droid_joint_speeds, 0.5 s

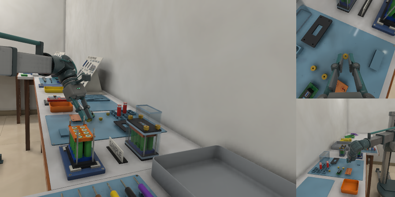R joints 43 86 135 135 -37 -97 -74, 458 -569 847, -54 -31 -78, -49 87 0, 14. Torso joints 586. Base. Camera -307 -379 1086, 84 -50 -19, -50 -86 9

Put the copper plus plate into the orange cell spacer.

[-0.03, -0.06, 0.007, 0.006, -0.12, -0.03, 0.04, 0.90, 0.000, 0.000, 0.000, 0.000]
